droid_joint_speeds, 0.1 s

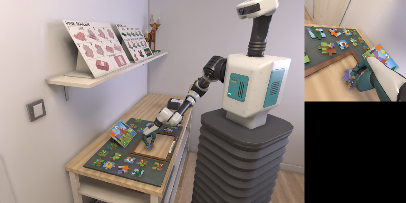R joints -43 45 113 0 -43 63, 252 -429 53, -4 0 -100, 92 -40 -3, 4, tips 15 36 124, 24 56 125, 6 55 125, -10 41 60, -21 41 54. Torso joints 431. Base. Camera 764 480 742, -47 -81 -36, -87 50 1

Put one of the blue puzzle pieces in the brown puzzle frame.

[0.04, -0.05, -0.05, 0.02, 0.02, -0.07, 1.00, 0.000, 0.000, 0.000, 0.000, 0.000, 0.000, 0.000, 0.000, 0.000, 0.000, 0.000, 0.000, 0.000, 0.000, 0.000, 0.000, 0.000, 0.000, 0.00]
